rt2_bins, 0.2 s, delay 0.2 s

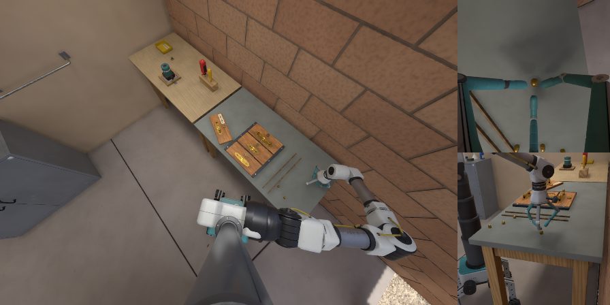R 355 -538 12, 0 0 -100, -100 -6 0, 28, tips 0 -21 168, 18 10 168, -17 10 167. Base. Camera 30 -1 1125, 35 8 -93, 21 -98 -1

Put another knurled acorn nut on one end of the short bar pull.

0 128 128 128 128 128 128 214 128 128 128 128 128 128 128 128 128 128 128 128
